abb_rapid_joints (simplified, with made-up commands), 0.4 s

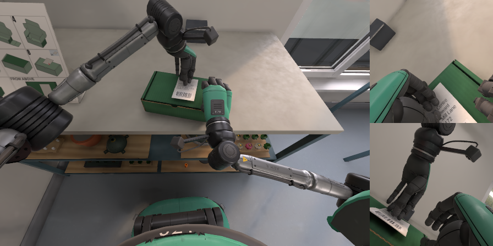R joints 27 46 -60 137 -54 -77 81, 478 -113 881, 81 -7 -58, 58 -5 82, 19, tips 15 30 125, 21 64 125, 4 64 125, -12 64 122, -27 66 110. L joints 78 12 -61 85 53 -85 32, 555 -62 868, -20 3 -98, -85 49 19, 6, tips 15 -36 124, 21 -58 126, 4 -56 126, -12 -58 122, -27 -60 109. Torso joints 177. Base. Head -6 46. Camera 166 -8 1206, 53 -7 -84, -10 -99 2
T_ROB_R: MoveAbsJ [26.9,46.3,-60.1,136.9,-54.2,-76.8,80.8], v10, fine, tool0;
T_ROB_R: g_MoveTo 19.1;
T_ROB_R: Set_thumb [14.8,29.9,124.5];
T_ROB_R: Set_index [20.7,63.8,125.1];
T_ROB_R: Set_middle [3.8,64.1,125.1];
T_ROB_R: Set_ring [-12.2,64.2,121.7];
T_ROB_R: Set_little [-27.3,65.8,109.6];
T_ROB_L: MoveAbsJ [78.0,12.5,-61.0,84.5,52.8,-84.9,31.7], v10, fine, tool0;
T_ROB_L: g_MoveTo 5.6;
T_ROB_L: Set_thumb [15.2,-36.5,124.1];
T_ROB_L: Set_index [21.1,-57.7,125.6];
T_ROB_L: Set_middle [4.1,-56.5,125.6];
T_ROB_L: Set_ring [-12.3,-57.9,121.8];
T_ROB_L: Set_little [-27.4,-59.8,109.2];
Set_torso [177.2];
Set_base [0.0,0.0,0.0];
Set_head [-6.0,45.7];

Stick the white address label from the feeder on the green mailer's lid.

T_ROB_R: MoveAbsJ [26.6,46.1,-60.3,136.1,-54.9,-76.5,81.5], v10, fine, tool0;
T_ROB_R: g_MoveTo 19.2;
T_ROB_R: Set_thumb [14.6,30.4,124.5];
T_ROB_L: MoveAbsJ [77.5,12.4,-61.4,83.9,52.8,-84.4,31.5], v20, fine, tool0;
T_ROB_L: g_MoveTo 14.2;
T_ROB_L: Set_thumb [14.4,-36.9,124.4];
T_ROB_L: Set_index [20.9,-63.9,127.3];
T_ROB_L: Set_middle [3.4,-67.0,129.5];
T_ROB_L: Set_ring [-12.3,-57.2,121.9];
T_ROB_L: Set_little [-27.4,-59.7,109.3];
Set_head [-5.9,45.7];
